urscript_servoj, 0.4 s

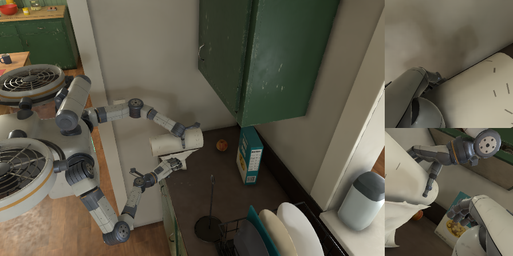R joints 22 37 -64 115 -46 -39 86, 457 9 1057, 65 37 -67, 62 26 74, 74, tips 15 2 124, 21 91 125, 4 91 125, -12 91 121, -27 93 108. L joints 88 15 -99 65 55 -109 140, 555 184 1098, 18 14 -97, 0 -99 -14, 89, tips 10 11 123, 21 -93 126, 4 -92 125, -12 -93 121, -28 -100 105. Torso joints 728. Camera 249 -1013 2107, 23 76 -60, 96 -29 1
servoj([0.3791, 0.6469, -1.1143, 2.0150, -0.7997, -0.6727, 1.4986]) # right
rq_move(59) # right
set_thumb([0.015, 0.002, 0.124]) # right
set_index([0.021, 0.091, 0.125]) # right
set_middle([0.004, 0.091, 0.125]) # right
set_ring([-0.012, 0.091, 0.121]) # right
set_little([-0.027, 0.093, 0.108]) # right
servoj([1.5306, 0.2686, -1.7346, 1.1423, 0.9681, -1.9008, 2.4386]) # left
rq_move(20) # left
set_thumb([0.010, 0.011, 0.123]) # left
set_index([0.021, -0.093, 0.126]) # left
set_middle([0.004, -0.092, 0.125]) # left
set_ring([-0.012, -0.093, 0.121]) # left
set_little([-0.028, -0.100, 0.105]) # left
set_torso([0.728])

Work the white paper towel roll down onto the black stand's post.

servoj([0.3894, 0.6700, -1.1000, 2.0215, -0.7778, -0.6594, 1.5008]) # right
rq_move(60) # right
set_little([-0.028, 0.093, 0.108]) # right
servoj([1.5354, 0.2333, -1.7284, 1.0961, 0.9660, -1.9000, 2.4217]) # left
rq_move(59) # left
set_thumb([0.007, -0.022, 0.127]) # left
set_index([0.020, -0.076, 0.127]) # left
set_middle([0.004, -0.078, 0.124]) # left
set_ring([-0.011, -0.087, 0.122]) # left
